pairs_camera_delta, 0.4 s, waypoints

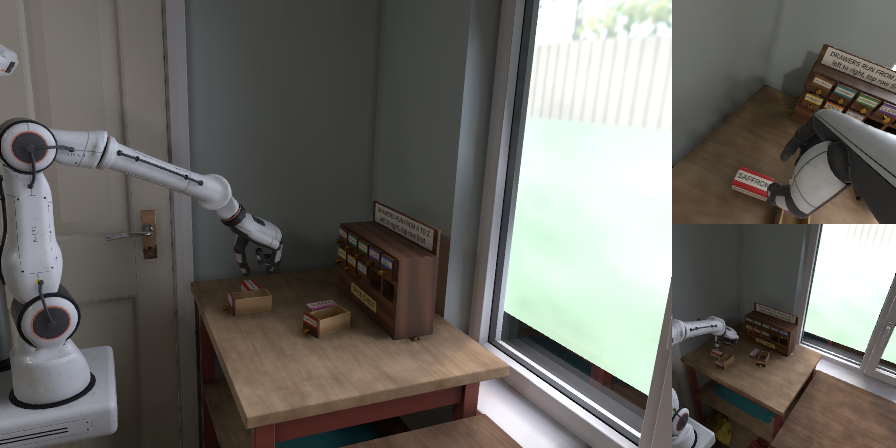R -217 122 1527, -13 86 50, 93 -7 36, 25, tips 21 34 176, 21 99 178, 9 62 105, -14 57 94, -31 55 84. Base. Camera 600, 3 -97 -25

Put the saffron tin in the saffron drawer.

position x=-13 y=+56 z=+16 rotation rx=-0.3 ry=-4.2 rz=-0.6 grip=-1 thumb thumb_x=+0 thumb_y=+0 thumb_z=+0 index index_x=+0 index_y=-1 index_z=+0 middle middle_x=+0 middle_y=+0 middle_z=+0 ring ring_x=+0 ring_y=+0 ring_z=+0 little little_x=+0 little_y=+0 little_z=+1
